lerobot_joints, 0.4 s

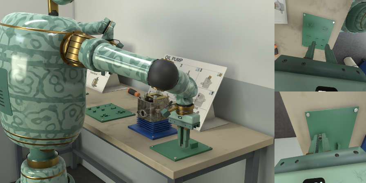R joints 77 77 -94 113 -128 82 7, 391 -392 42, 1 0 -100, -14 99 0, 12. L joints 94 41 -80 123 133 -122 34, 394 149 212, 0 1 -100, -100 0 0, 30. Torso joints 315. Base. Camera -551 -1404 606, 57 78 -26, 81 -58 1
{"right_j1.pos": 76.8, "right_j2.pos": 76.6, "right_j3.pos": -93.6, "right_j4.pos": 112.8, "right_j5.pos": -128.4, "right_j6.pos": 82.5, "right_j7.pos": 7.3, "right_grip.pos": 11, "left_j1.pos": 93.6, "left_j2.pos": 41.1, "left_j3.pos": -79.8, "left_j4.pos": 122.9, "left_j5.pos": 133.4, "left_j6.pos": -122.1, "left_j7.pos": 33.6, "left_grip.pos": 27, "t1.pos": 315.3, "forward.pos": 0.0, "left.pos": 0.0, "turn_left.pos": 0.0}

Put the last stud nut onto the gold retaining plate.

{"right_j1.pos": 86.3, "right_j2.pos": 76.2, "right_j3.pos": -92.0, "right_j4.pos": 117.4, "right_j5.pos": -127.3, "right_j6.pos": 94.6, "right_j7.pos": -29.9, "right_grip.pos": 0, "left_j1.pos": 93.6, "left_j2.pos": 41.1, "left_j3.pos": -79.7, "left_j4.pos": 122.9, "left_j5.pos": 133.3, "left_j6.pos": -122.1, "left_j7.pos": 33.6, "left_grip.pos": 27, "t1.pos": 315.3, "forward.pos": 0.0, "left.pos": 0.1, "turn_left.pos": 0.0}
